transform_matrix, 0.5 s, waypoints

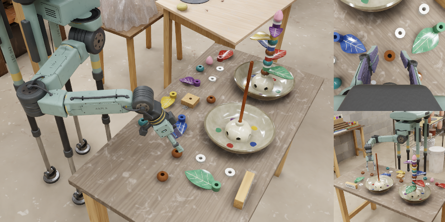R 717 -104 75, 34 33 -88, 71 -71 0, 58. Base. Camera 1155 -851 998, -40 63 -67, 84 55 0
matrix: 0.624 0.706 0.336 0.717 0.624 -0.708 0.330 -0.104 0.471 0.004 -0.882 0.075; gripper: 0.058
base: 0.000 0.000 0.000

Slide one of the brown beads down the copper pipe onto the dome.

matrix: 0.625 0.706 0.334 0.715 0.625 -0.709 0.328 -0.108 0.468 0.004 -0.884 0.028
